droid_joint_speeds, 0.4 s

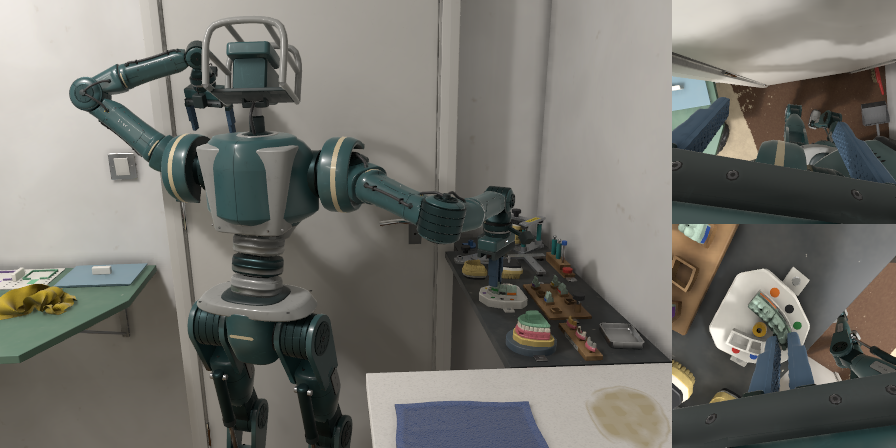R joints 101 131 -107 116 -100 85 -83, 153 -567 59, 0 -1 -100, -93 36 0, 10. L joints 14 126 56 130 148 -100 61, 193 221 423, 31 6 -95, -3 -100 -7, 110. Torso joints 470. Base. Camera -1253 -658 632, 90 33 -29, 33 -94 -3

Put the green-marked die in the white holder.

[0.00, -0.02, -0.05, -0.04, 0.01, -0.05, -0.02, 1.00, 0.00, 0.00, 0.00, 0.00, 0.00, 0.00, 0.00, 0.00, 0.000, 0.000, 0.000, 0.000]
